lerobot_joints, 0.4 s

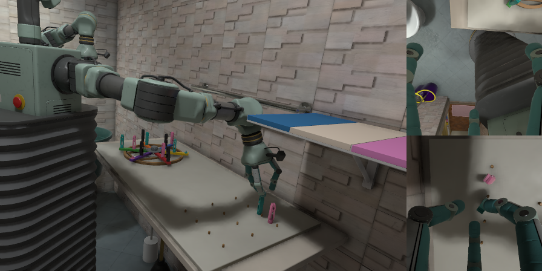R joints 94 118 -100 89 -130 81 12, 149 -797 937, 11 -34 -93, -47 81 -35, 31, tips 0 -23 146, 21 12 146, -20 12 147. L joints 107 20 -68 120 -110 132 -32, 326 53 1166, 0 0 -100, 0 -100 0, 142, tips 0 82 147, 71 -41 147, -71 -41 147. Torso joints 383. Base. Camera -641 -867 1279, 91 33 -25, 36 -93 10
{"right_j1.pos": 93.6, "right_j2.pos": 118.0, "right_j3.pos": -99.7, "right_j4.pos": 88.7, "right_j5.pos": -130.2, "right_j6.pos": 80.9, "right_j7.pos": 12.3, "right_grip.pos": 22, "right_thumb_x.pos": 0.0, "right_thumb_y.pos": -23.5, "right_thumb_z.pos": 146.2, "right_index_x.pos": 20.5, "right_index_y.pos": 11.8, "right_index_z.pos": 146.5, "right_middle_x.pos": -20.4, "right_middle_y.pos": 12.2, "right_middle_z.pos": 146.6, "left_j1.pos": 106.8, "left_j2.pos": 20.5, "left_j3.pos": -68.3, "left_j4.pos": 120.3, "left_j5.pos": -109.8, "left_j6.pos": 131.8, "left_j7.pos": -31.6, "left_grip.pos": 100, "left_thumb_x.pos": 0.0, "left_thumb_y.pos": 82.0, "left_thumb_z.pos": 146.6, "left_index_x.pos": 71.1, "left_index_y.pos": -41.0, "left_index_z.pos": 146.5, "left_middle_x.pos": -71.1, "left_middle_y.pos": -41.1, "left_middle_z.pos": 146.5, "t1.pos": 382.9, "forward.pos": 0.0, "left.pos": 0.0, "turn_left.pos": 0.0}

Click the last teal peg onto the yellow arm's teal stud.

{"right_j1.pos": 95.6, "right_j2.pos": 117.8, "right_j3.pos": -104.9, "right_j4.pos": 88.4, "right_j5.pos": -130.5, "right_j6.pos": 77.5, "right_j7.pos": 16.3, "right_grip.pos": 22, "right_thumb_x.pos": 0.0, "right_thumb_y.pos": -23.8, "right_thumb_z.pos": 145.9, "right_index_x.pos": 20.6, "right_index_y.pos": 11.9, "right_index_z.pos": 146.5, "right_middle_x.pos": -20.3, "right_middle_y.pos": 12.2, "right_middle_z.pos": 146.7, "left_j1.pos": 106.8, "left_j2.pos": 20.4, "left_j3.pos": -68.3, "left_j4.pos": 120.2, "left_j5.pos": -109.8, "left_j6.pos": 131.8, "left_j7.pos": -31.6, "left_grip.pos": 100, "left_thumb_x.pos": 0.0, "left_thumb_y.pos": 82.0, "left_thumb_z.pos": 146.6, "left_index_x.pos": 71.1, "left_index_y.pos": -41.0, "left_index_z.pos": 146.5, "left_middle_x.pos": -71.1, "left_middle_y.pos": -41.1, "left_middle_z.pos": 146.5, "t1.pos": 382.8, "forward.pos": -0.1, "left.pos": 0.0, "turn_left.pos": 0.0}
